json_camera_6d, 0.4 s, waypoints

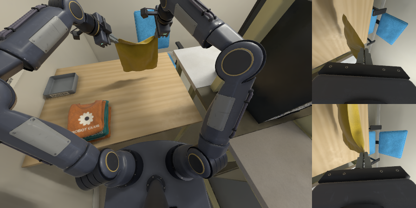R 5 -377 564, -22 -7 97, -20 -97 -12, 2. L -210 -329 536, 30 -17 94, -20 -97 -12, 2. Base. Head -5 58. Camera 585, 0 -53 -85
{"right": {"position": [0.005, -0.377, 0.564], "rotation": [-0.953, 0.224, -0.202, -0.203, -0.972, -0.118], "gripper": 0.002}, "left": {"position": [-0.210, -0.329, 0.536], "rotation": [-0.933, 0.151, 0.327, -0.199, -0.973, -0.117], "gripper": 0.002}, "base": [0.000, 0.000, 0.000], "head": [-0.086, 1.013]}

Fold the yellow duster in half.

{"right": {"position": [0.005, -0.377, 0.564], "rotation": [-0.953, 0.225, -0.202, -0.204, -0.972, -0.119], "gripper": 0.000}, "left": {"position": [-0.210, -0.329, 0.536], "rotation": [-0.932, 0.153, 0.327, -0.200, -0.973, -0.117], "gripper": 0.000}, "base": [0.000, 0.000, 0.000], "head": [-0.086, 1.013]}
